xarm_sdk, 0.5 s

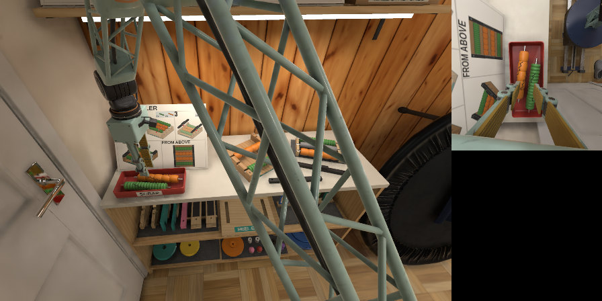R 645 470 115, 0 1 -100, -99 15 0, 40. Base. Head -5 40. Camera 65 203 665, 76 -7 -64, -9 -100 0
arm.set_servo_cartesian([644.5, 470.1, 115.3, -179.9, 0.6, -98.8])
arm.set_gripper_position(192)
base.move(0.0, 0.0, 0.0)
head.move(-5.1, 40.1)

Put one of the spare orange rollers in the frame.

arm.set_servo_cartesian([662.9, 340.6, 115.6, -179.8, 0.1, -99.7])
base.move(0.0, 0.1, 0.0)
head.move(-5.2, 40.1)
